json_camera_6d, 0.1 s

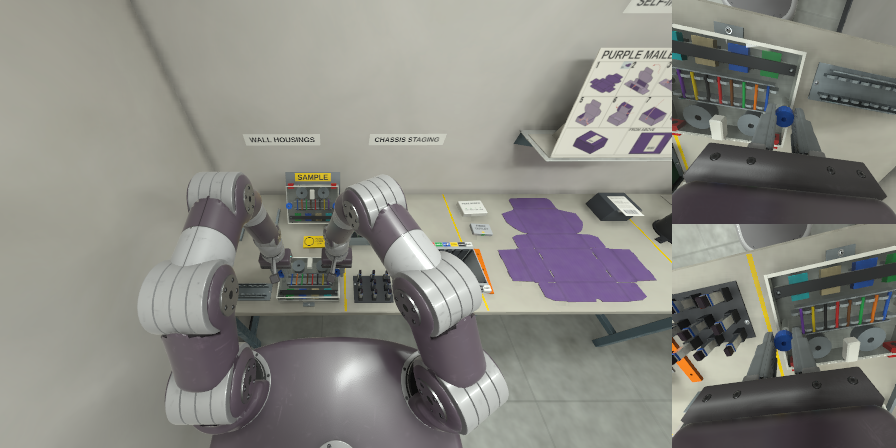R 3 168 846, 0 62 78, -100 0 0, 24. L -191 171 847, 0 62 78, -100 1 0, 24. Base. Head 0 52. Camera 846, 0 -62 -78
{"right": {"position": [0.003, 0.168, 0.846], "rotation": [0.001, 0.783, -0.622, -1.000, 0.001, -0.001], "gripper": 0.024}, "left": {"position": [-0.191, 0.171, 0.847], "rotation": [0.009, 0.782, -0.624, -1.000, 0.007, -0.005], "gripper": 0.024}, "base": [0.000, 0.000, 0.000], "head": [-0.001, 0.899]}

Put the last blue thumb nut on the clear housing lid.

{"right": {"position": [0.000, 0.174, 0.854], "rotation": [0.001, 0.783, -0.622, -1.000, 0.001, -0.001], "gripper": 0.012}, "left": {"position": [-0.192, 0.176, 0.855], "rotation": [0.009, 0.782, -0.623, -1.000, 0.008, -0.005], "gripper": 0.012}, "base": [0.000, 0.000, 0.000], "head": [-0.001, 0.899]}
